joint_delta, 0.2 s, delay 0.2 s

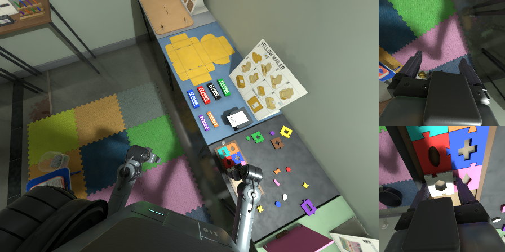R joints -29 -2 3 120 -1 -92 -41, 266 -253 30, 0 1 -100, 64 -77 0, 69. L joints -41 -3 3 132 -6 -90 1, 200 250 59, 0 0 -100, 0 -100 0, 94. Torso joints 489. Base. Camera 210 15 834, 30 9 -95, 29 -96 0

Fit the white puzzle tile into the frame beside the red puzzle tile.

R500500500495500504500515 B500500500
